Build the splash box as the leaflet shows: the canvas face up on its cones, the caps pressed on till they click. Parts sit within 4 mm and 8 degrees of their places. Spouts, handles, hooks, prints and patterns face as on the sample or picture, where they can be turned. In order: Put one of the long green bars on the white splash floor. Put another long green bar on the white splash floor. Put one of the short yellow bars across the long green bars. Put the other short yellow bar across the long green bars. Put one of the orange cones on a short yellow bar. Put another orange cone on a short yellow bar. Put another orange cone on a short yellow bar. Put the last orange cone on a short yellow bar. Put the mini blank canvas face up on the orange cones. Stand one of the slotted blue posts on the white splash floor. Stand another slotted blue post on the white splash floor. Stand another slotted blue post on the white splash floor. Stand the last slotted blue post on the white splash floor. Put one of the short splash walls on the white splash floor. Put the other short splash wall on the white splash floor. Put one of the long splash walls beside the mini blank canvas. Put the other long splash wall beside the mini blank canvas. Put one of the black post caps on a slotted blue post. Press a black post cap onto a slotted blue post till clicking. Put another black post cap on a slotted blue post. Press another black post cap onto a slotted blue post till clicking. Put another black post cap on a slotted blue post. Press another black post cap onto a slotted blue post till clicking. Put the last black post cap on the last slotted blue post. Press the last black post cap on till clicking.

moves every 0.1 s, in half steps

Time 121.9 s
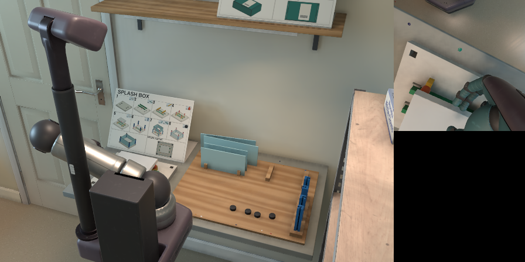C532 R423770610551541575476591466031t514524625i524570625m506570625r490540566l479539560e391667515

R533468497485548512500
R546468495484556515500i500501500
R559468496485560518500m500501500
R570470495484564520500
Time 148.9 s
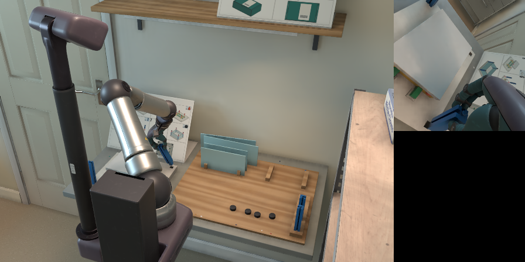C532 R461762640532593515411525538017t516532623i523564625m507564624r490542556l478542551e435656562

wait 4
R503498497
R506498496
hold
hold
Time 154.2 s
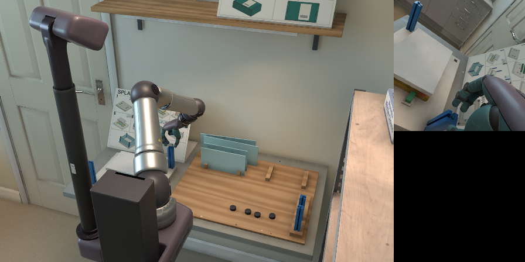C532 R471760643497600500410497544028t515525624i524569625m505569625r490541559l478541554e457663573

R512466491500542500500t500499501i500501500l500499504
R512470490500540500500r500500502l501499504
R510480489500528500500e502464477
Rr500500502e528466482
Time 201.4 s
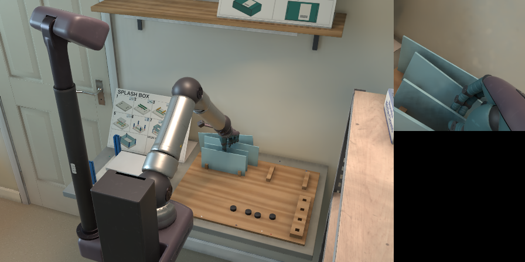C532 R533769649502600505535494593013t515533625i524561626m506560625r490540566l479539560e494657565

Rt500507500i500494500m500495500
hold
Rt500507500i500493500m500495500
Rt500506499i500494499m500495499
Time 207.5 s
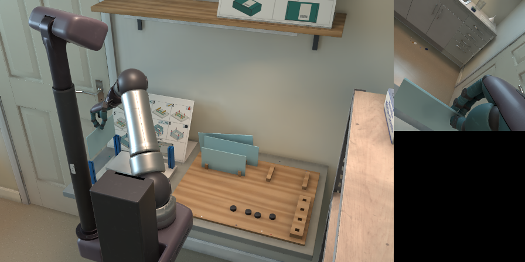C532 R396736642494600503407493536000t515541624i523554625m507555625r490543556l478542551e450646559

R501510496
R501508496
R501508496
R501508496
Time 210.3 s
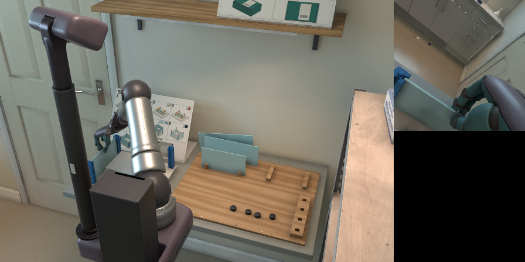C532 R396767643494600503407493536000t515540624i524554625m506555625r490543556l478542551e451661570

Rt500498500i500502500m500502500
Rt500496500i500504500m501504500
Rt500493500i500508500m500508500r500499502l500499501
Rt500493500r500496503l501498505
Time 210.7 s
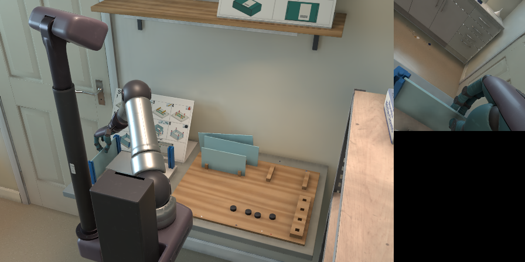C532 R396767643494600503407493536011t515534625i524560626m507560625r490542557l478541551e450661570

Ri500504500m500504500r500499505l500499504
Rt500498500m500501500r500499504l501498504
R501488496r500501505l500499504
R501472496r500499505l501499504
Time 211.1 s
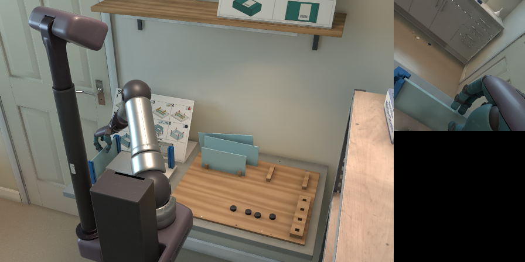C532 R396766642494600503407493536017t515531625i524562626m507563625r490541563l478539557e451661570

R503456497500506500500
R508448496500518500500r500500502
R518446496500530500500t500498500i500502500m500502500r500500501l500500501
R529446496500540500500e502446460
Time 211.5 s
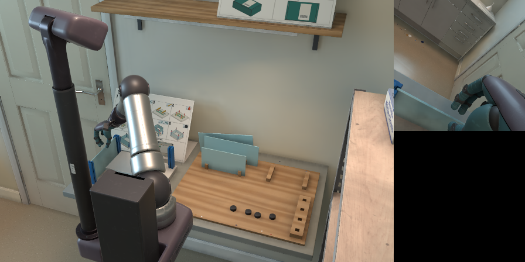C532 R397758642494600503411493546018t515530625i524563625m507564625r490540566l479539559e450655566

R546446495500546500500e507442458
R570448495500550500500e513440454
R593456495500554500500e517442453
R615466495500558500500e523448455
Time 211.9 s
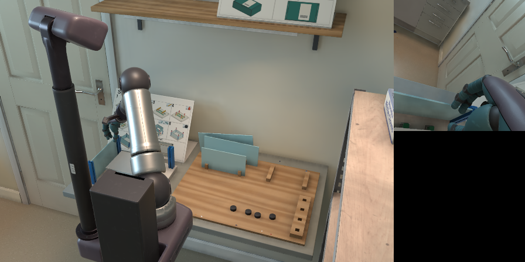C532 R407751642495600505426493567021t515529625i524564626m507565625r490540566l479539560e452645559

R632478495500562500500e527456461
R647490494501562498500e533464467
R656500493499562497500e539472476
R660506492498560499500e544480484
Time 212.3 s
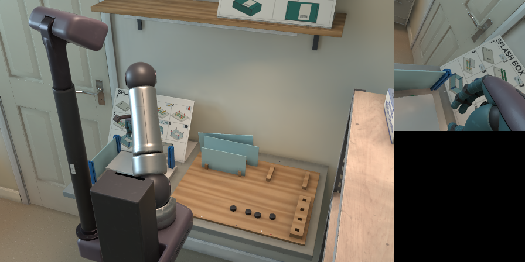C532 R433749642498600506458494591021t515529625i524564626m507565625r490540566l479539560e458638553

R662510493500558500500
R664514493500554500500
R664514493501550498500
R665514492501548498500
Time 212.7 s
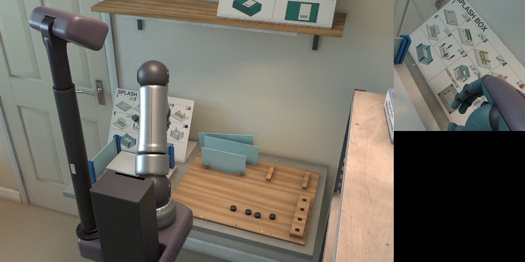C532 R461751641499600506488494599021t515529625i524564626m507565625r490540566l479539560e468636551

R665514492501544498500
R665516492500542500500
R664516493500538500500
R664514493500536500500
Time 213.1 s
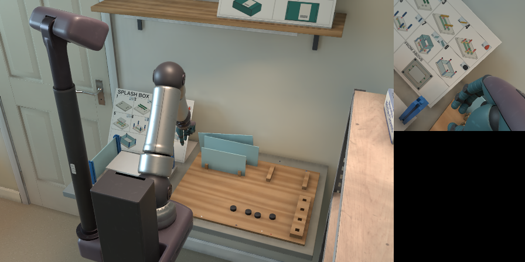C532 R488754640501600506512494599021t515529625i524564626m507565625r490540566l479539560e480637551

R664516493500532500500e532520516
R664516493500530500500e529524519
R655518495500526500500e532530522
R642518494500522500500e535532521
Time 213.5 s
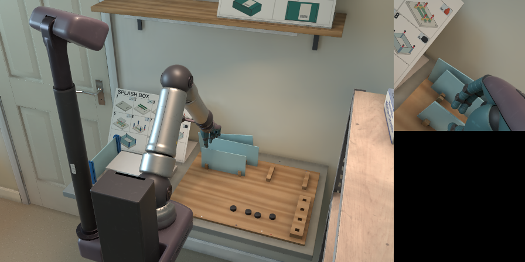C532 R515757640502600506529494596021t515529625i524564626m507565625r490540566l479539560e486641554

R617518494500516500500e536530519
R587520495501512498500e538526514
R555518496e531520509
R527510497e519514505
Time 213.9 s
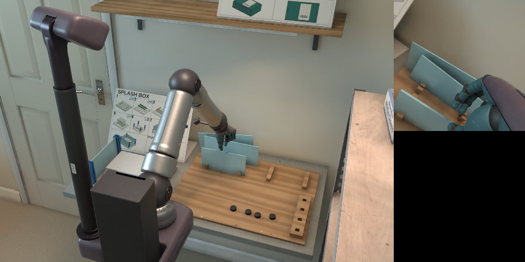C532 R529760639502600505535494593021t515529625i524564626m507565625r490540566l479539560e492645557

R511502498e508506501
Re502502501
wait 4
R499500497
hold
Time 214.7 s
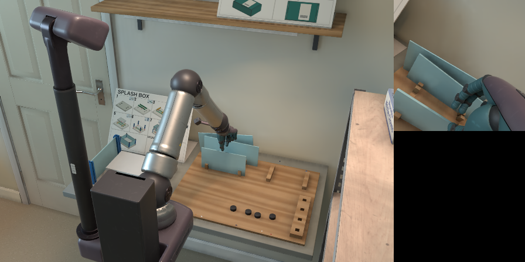C532 R530760639503600506535494593021t515529625i524564626m507565625r490540566l479539560e493646557

R499500497
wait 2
R499516497499500502500
R499534497
R501548496
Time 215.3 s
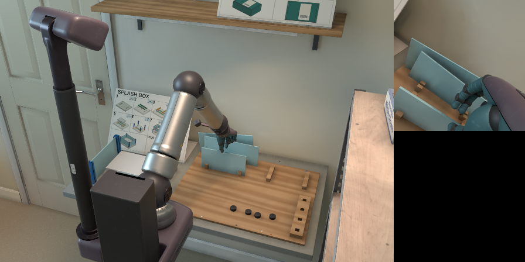C532 R530764639502600505535494593021t515529625i524564626m507565625r490540566l479539560e495647557

R501550496
R501532498
hold
R498502499
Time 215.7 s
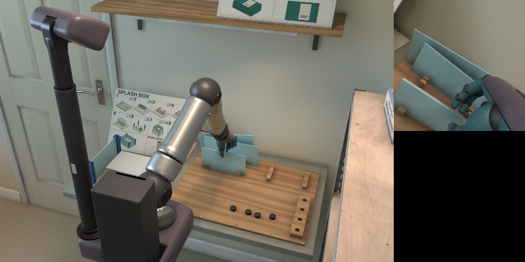C532 R530769639502600505535495593021t515529625i524564626m507565625r490540566l479539560e508652554

Rt500506500i500494500m500495500
hold
Rt500506500i500494500m500495500
Rt500505500i500494500m500495500
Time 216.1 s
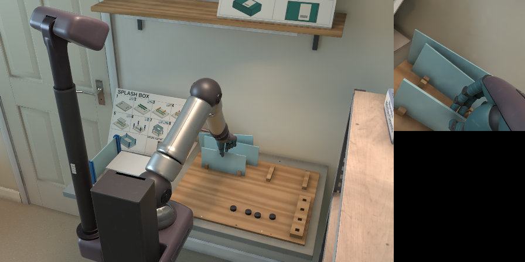C532 R530769639502600505535494593009t515535625i524558626m507559625r490540566l479539560e509652554

Rt500505500i500494500m500495500
Rt500505500i500494500m500495500
Rt500505500i500495500m500495500
Rt500502499i499497499m500497500
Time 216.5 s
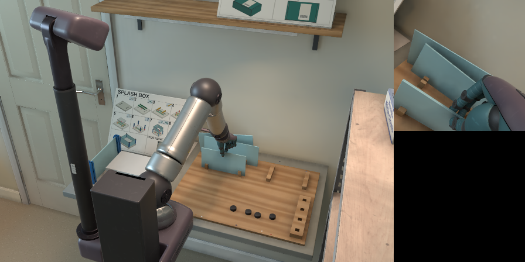C532 R530769639502600505535494593001t515538625i525554627m507554626r490540566l479539560e509652554

Rt501507498i499495498m499498499
Rt501512495i498494497m499496497r500500497l501500498
Rt502517494i499495498m499495497
Rm500496498r500500497l501500497
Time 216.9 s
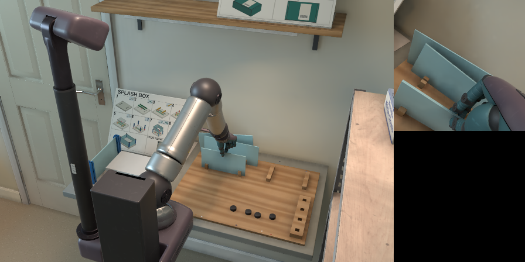C532 R530769639502600505535494593000t515538625i524551626m506552624r490540563l479539558e509652554

Rt502515495i499495498r500500497l501500497
hold
Rr500500497l500500498
Rm499497499r500500497l500500498
hold
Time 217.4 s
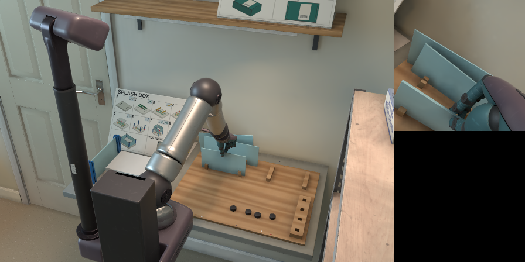C532 R530769639502600505535494593000t515537625i524551626m506552624r491540560l479539555e509652554

R499492497r499501497l500501498
R499476496
R497456497
R493440495r500501499l500501499
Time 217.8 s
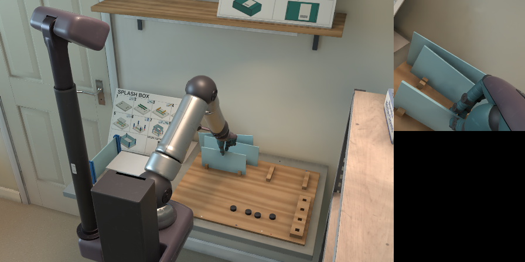C532 R530767639502600505535495593000t515537625i524551626m506552625r490541557l479540552e503649555

R476436491500492500500
R455442484500482500500
R434450476498468499500i499496498m500497498r500502499l500501499
R420456469498454499500e497458456
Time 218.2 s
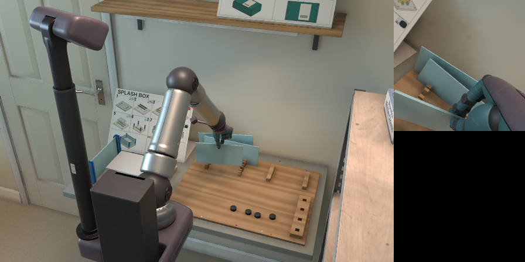C532 R524757638502600505527495596000t514538625i524550625m506554625r490542556l478541551e490642554

R409458469498444499500
R411460470499440502500
R413464471499438502500
R417466472497438501500
